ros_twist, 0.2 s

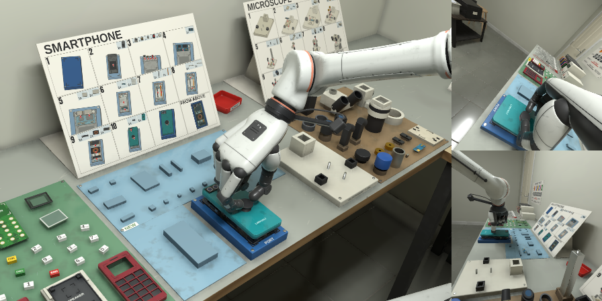R 406 368 55, -2 1 -100, -32 95 2, 8, tips 25 44 154, 25 85 156, 9 62 99, -14 59 88, -30 57 80. Base. Camera -299 764 740, 74 -36 -57, -36 -93 11

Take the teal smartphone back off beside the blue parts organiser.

twist: {linear: {x: -0.001, y: 0.000, z: 0.027}, angular: {x: 0.00, y: 0.00, z: 0.00}}
gripper: {position: 0.005}
thumb: {thumb_x: 0.000, thumb_y: 0.000, thumb_z: 0.000}
index: {index_x: 0.000, index_y: 0.000, index_z: 0.000}
middle: {middle_x: 0.000, middle_y: 0.000, middle_z: 0.000}
ring: {ring_x: 0.000, ring_y: 0.000, ring_z: 0.000}
little: {little_x: 0.000, little_y: 0.000, little_z: 0.000}
cmd_vel: {linear: {x: 0.000, y: 0.000}, angular: {z: 0.00}}
